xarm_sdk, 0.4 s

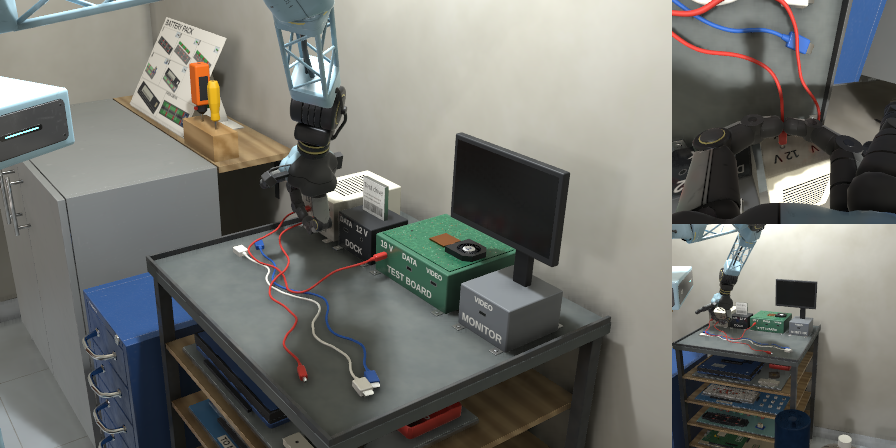R 235 718 46, -24 20 -95, -83 46 31, 0, tips 0 -13 158, 30 126 156, 0 9 160, -30 124 158. Base. Camera 1010 -476 676, -46 79 -41, 86 51 0
arm.set_servo_cartesian([235.4, 718.2, 45.5, 162.0, 3.0, -120.1])
arm.set_gripper_position(0)
arm.move_thumb(0.0, -13.2, 157.9)
arm.move_index(30.3, 125.6, 155.9)
arm.move_middle(0.0, 8.7, 160.1)
arm.move_ring(-30.3, 123.7, 157.8)
base.move(0.0, 0.0, 0.0)

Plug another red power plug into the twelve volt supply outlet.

arm.set_servo_cartesian([240.5, 728.6, 46.0, 162.0, 3.1, -120.1])
arm.move_thumb(0.0, -10.9, 156.4)
arm.move_index(30.3, 126.0, 155.6)
arm.move_middle(0.0, 3.8, 157.6)
arm.move_ring(-30.3, 127.3, 154.3)
